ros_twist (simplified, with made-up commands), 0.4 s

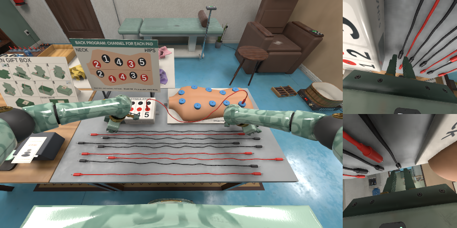R 467 -443 32, 0 -82 -57, 100 0 -1, 21. L 465 307 32, -1 50 -86, -100 -1 1, 17. Base. Head 0 53. Camera 131 0 594, 61 0 -79, 0 -100 0

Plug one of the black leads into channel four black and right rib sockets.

right_twist: {linear: {x: -0.002, y: -0.004, z: -0.031}, angular: {x: 0.00, y: 0.00, z: 0.00}}
right_gripper: {position: 0.021}
left_twist: {linear: {x: 0.005, y: 0.007, z: -0.029}, angular: {x: 0.00, y: 0.01, z: -0.02}}
left_gripper: {position: 0.017}
cmd_vel: {linear: {x: 0.000, y: 0.000}, angular: {z: 0.000}}
head: {pan: 0.00, tilt: 0.00}
